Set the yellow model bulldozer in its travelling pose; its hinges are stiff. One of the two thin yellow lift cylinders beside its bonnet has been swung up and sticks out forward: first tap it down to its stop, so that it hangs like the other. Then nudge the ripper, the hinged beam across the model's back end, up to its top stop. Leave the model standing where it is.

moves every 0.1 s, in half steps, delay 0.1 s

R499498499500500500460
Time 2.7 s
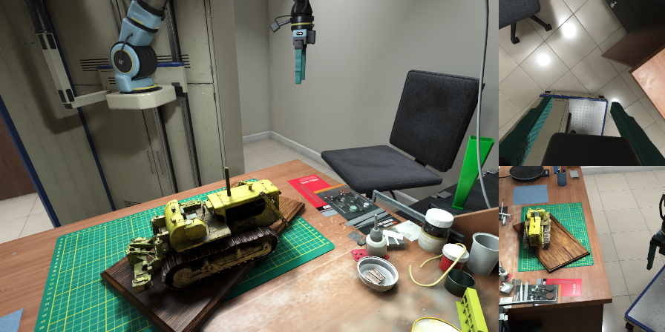C526 R542532470500600500470500405080e462427475

R503508483504506493460
R507522456508516483460
R506532436512524476460
R508532432514526474460
R506528431511526474460
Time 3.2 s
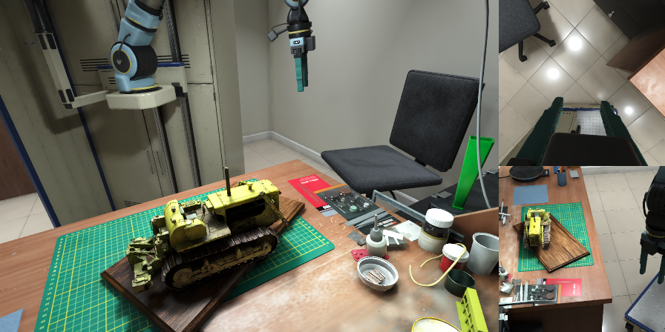C526 R543539458516599507457513411042e459427467

R505524432511526474460
R504520431510526476467
R502520429510526476500
R501518431508528474500
R498516428507530476500
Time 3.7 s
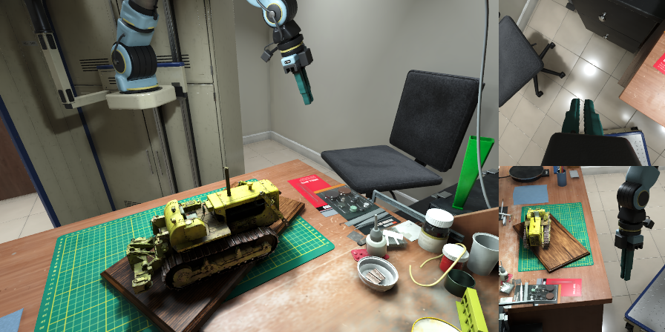C526 R544544441537592509443530424001e455428457

R495512428505530477500
R495512428505530477500
R492510428504530476500
R489510425503530477500
R488506424504530479500
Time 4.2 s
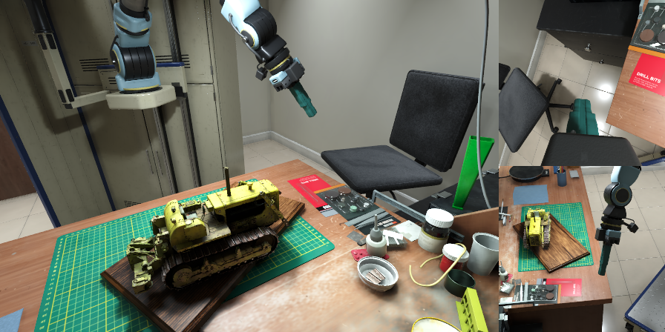C526 R543548422557582499432547444000e446431440

R487506425504530479500
R482504424501532479500
R479502424500532480500
R477502424500532480500
R474502424500532480500
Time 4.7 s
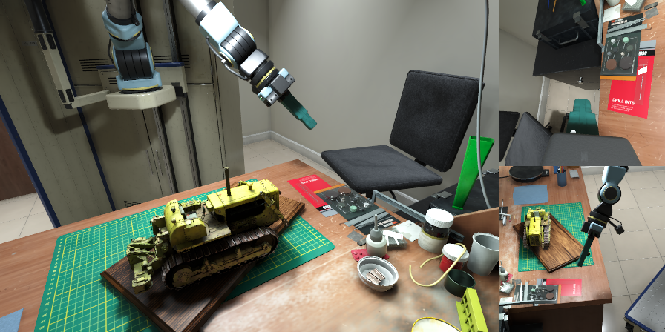C526 R538549399570569480429562467000e430442417

R471502424500532480500
R468500424498532482500
R465498424497534483500
R463498427497534483500
R460498427496534482500
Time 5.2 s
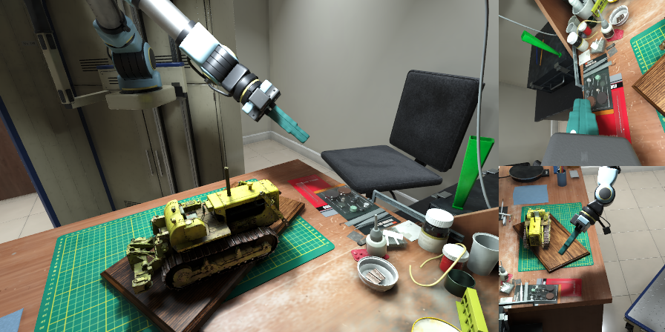C526 R529549378570556457433574488000e418452406

R457498427496534484500
R454496430496534484500
R451496430494534486500
R453498437496532487500e479528482
R460496449496528490500
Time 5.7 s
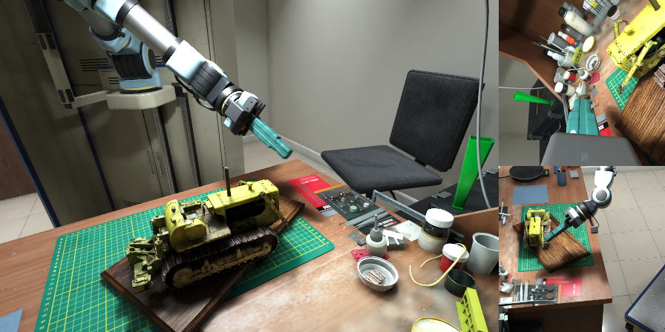C526 R516549359560545434443582504000e411460400

R473496468496518493500
R486496486
hold
hold
hold
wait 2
